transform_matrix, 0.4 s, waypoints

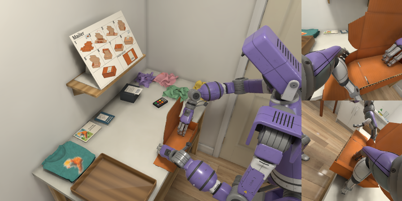R 490 -57 801, 1 -7 -100, -2 100 -7, 96, tips 15 -13 123, 21 106 124, 4 106 125, -13 107 122. L 480 173 820, 4 -57 -82, -100 -5 -1, 96, tips 15 36 106, 21 -118 116, 4 -106 125, -13 -104 122. Base. Camera 143 932 1875, 41 -65 -64, -85 -53 1
right matrix: -1.000 -0.024 0.012 0.490 -0.025 0.997 -0.071 -0.057 -0.011 -0.071 -0.997 0.801; gripper: 0.096; thumb: 0.015 -0.013 0.123; index: 0.021 0.106 0.124; middle: 0.004 0.106 0.125; ring: -0.013 0.107 0.122
left matrix: 0.034 -0.999 0.041 0.480 -0.817 -0.052 -0.575 0.173 0.576 -0.014 -0.817 0.820; gripper: 0.096; thumb: 0.015 0.036 0.106; index: 0.021 -0.118 0.116; middle: 0.004 -0.106 0.125; ring: -0.013 -0.104 0.122
base: 0.000 0.000 0.000

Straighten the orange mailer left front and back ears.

right matrix: -1.000 -0.024 0.003 0.489 -0.024 0.994 -0.106 -0.059 0.000 -0.106 -0.994 0.793; index: 0.021 0.105 0.124; middle: 0.003 0.108 0.127
left matrix: 0.046 -0.998 0.039 0.480 -0.814 -0.059 -0.578 0.171 0.580 -0.005 -0.815 0.818; thumb: 0.015 0.031 0.111; index: 0.021 -0.110 0.120; middle: 0.004 -0.107 0.124; ring: -0.013 -0.107 0.122
